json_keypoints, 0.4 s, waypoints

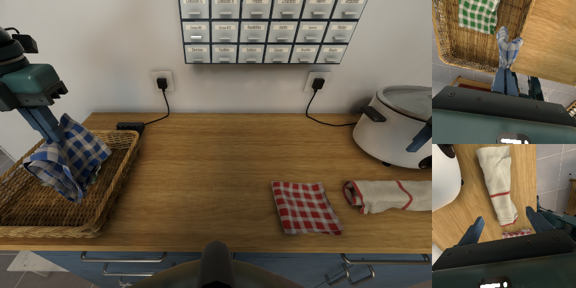R 387 -479 1055, 0 0 -100, -100 0 0, 90. L 379 306 1143, 1 0 -100, 2 -100 0, 2. Base. Head 0 42. Camera 113 0 1358, 74 0 -67, 0 -100 0
{"right": {"points": [386.3, -478.9, 1175.4, 441.9, -478.8, 1055.6, 331.6, -478.3, 1055.2]}, "left": {"points": [378.3, 305.2, 1263.0, 379.6, 294.5, 1143.0, 379.2, 316.9, 1143.1]}, "base": [0.0, 0.0, 0.000], "head": [0.001, 0.733]}

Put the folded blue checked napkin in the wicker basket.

{"right": {"points": [386.4, -478.9, 1175.4, 441.9, -478.9, 1055.6, 331.6, -478.4, 1055.2]}, "left": {"points": [376.8, 402.8, 1126.1, 378.4, 375.1, 1008.9, 378.0, 395.1, 1005.9]}, "base": [0.0, 0.1, 0.000]}
